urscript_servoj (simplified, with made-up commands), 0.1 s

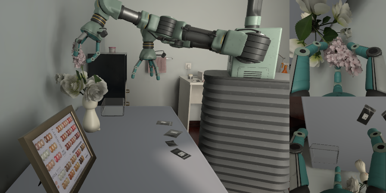R joints 97 9 -86 80 -124 118 122, 522 12 227, 0 0 -100, 0 100 0, 142, tips 0 -82 147, 71 41 147, -71 41 147. L joints 103 -16 82 48 55 93 31, 717 346 342, 35 34 -87, -10 94 33, 54, tips 0 34 147, 30 -18 146, -32 -18 147. Torso joints 300. Camera 187 1110 379, 29 -93 -23, -95 -31 2
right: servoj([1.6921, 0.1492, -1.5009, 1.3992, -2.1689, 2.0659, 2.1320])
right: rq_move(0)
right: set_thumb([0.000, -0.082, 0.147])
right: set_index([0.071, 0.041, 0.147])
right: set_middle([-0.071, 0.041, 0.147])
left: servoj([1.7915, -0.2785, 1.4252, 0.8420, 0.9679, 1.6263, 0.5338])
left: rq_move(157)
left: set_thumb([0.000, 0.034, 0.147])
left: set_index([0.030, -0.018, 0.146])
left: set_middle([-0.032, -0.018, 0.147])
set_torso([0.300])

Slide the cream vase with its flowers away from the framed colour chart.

right: servoj([1.6921, 0.1488, -1.5011, 1.3984, -2.1688, 2.0659, 2.1317])
left: servoj([1.7908, -0.2759, 1.4247, 0.8365, 0.9677, 1.6262, 0.5360])
left: rq_move(154)
left: set_thumb([0.000, 0.036, 0.147])
left: set_index([0.032, -0.018, 0.146])
left: set_middle([-0.034, -0.019, 0.147])
